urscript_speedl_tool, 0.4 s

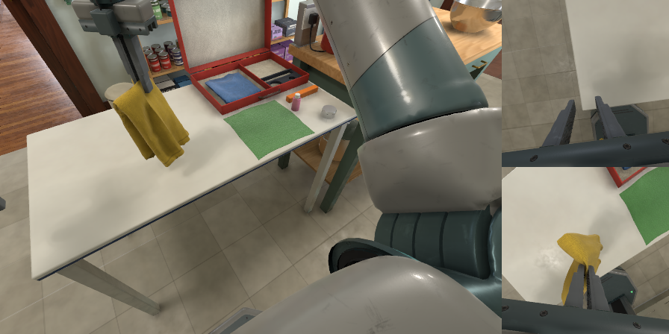R -248 278 484, 0 100 0, 99 0 -16, 7. L -519 386 220, 0 100 0, 83 0 56, 40. Base. Camera 549, 0 76 65, 100 0 0

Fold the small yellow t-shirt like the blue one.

speedl(in_tool([0.056, -0.009, -0.001, 0.00, 0.00, 0.69]), a=5) # right
rq_move(241) # right
speedl(in_tool([0.000, 0.000, 0.000, 0.00, 0.00, 0.00]), a=5) # left
rq_move(175) # left
set_base([0.000, 0.000, 0.000])
